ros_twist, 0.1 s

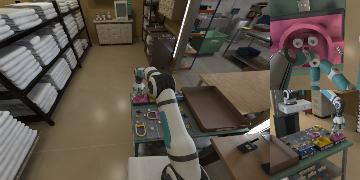R 721 138 943, -1 1 -100, 83 56 -1, 14, tips 0 -15 147, 107 -35 134, 9 12 147, -9 12 147, -106 -35 135. Base. Camera 26 186 1673, 72 -2 -70, -2 -100 0

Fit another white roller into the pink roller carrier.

twist: {linear: {x: -0.001, y: 0.000, z: -0.021}, angular: {x: -0.10, y: 0.02, z: 0.00}}
gripper: {position: 0.000}
thumb: {thumb_x: 0.000, thumb_y: 0.000, thumb_z: 0.000}
index: {index_x: 0.000, index_y: 0.000, index_z: 0.000}
middle: {middle_x: 0.000, middle_y: 0.000, middle_z: 0.000}
ring: {ring_x: 0.000, ring_y: 0.000, ring_z: 0.000}
little: {little_x: 0.000, little_y: 0.000, little_z: 0.000}
cmd_vel: {linear: {x: 0.000, y: 0.000}, angular: {z: 0.00}}
